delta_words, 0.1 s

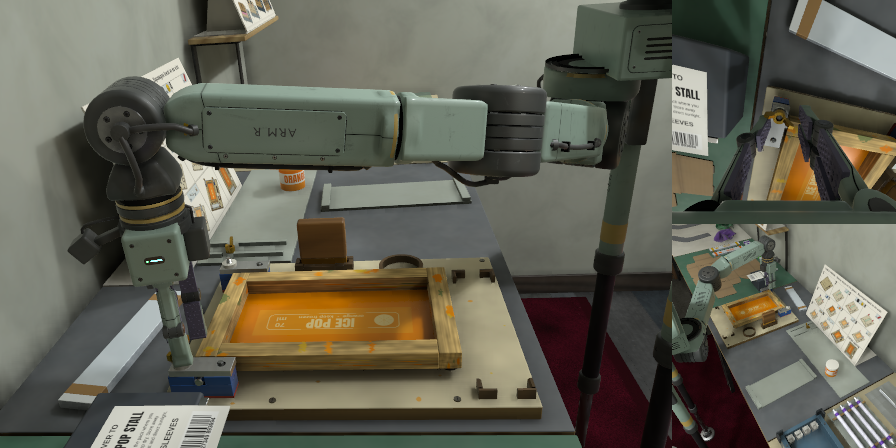R -195 367 519, 1 100 1, -15 -1 99, 37. Base. Camera 454, -3 42 91, 100 7 0

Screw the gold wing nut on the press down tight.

R left 23 down 1 away 3 tipnear 1 ccw 1 close 1 B500500500
